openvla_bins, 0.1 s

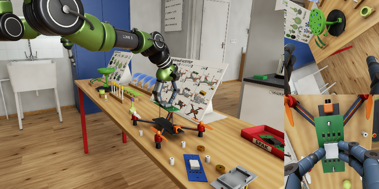R 98 28 771, 1 96 26, -91 12 -41, 22, tips 0 -19 145, 12 19 147, -12 19 146. L -389 -247 1173, 22 48 85, -21 87 -44, 126, tips 0 75 145, 12 -74 147, -12 -74 147. Base. Camera 1148, -1 -96 -27

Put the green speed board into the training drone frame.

128 129 128 128 128 128 14 128 128 128 128 128 128 128 128 128 128 128 128 128 128 128 255 128 128 128 128 128 128 128 128 128 128 128 128
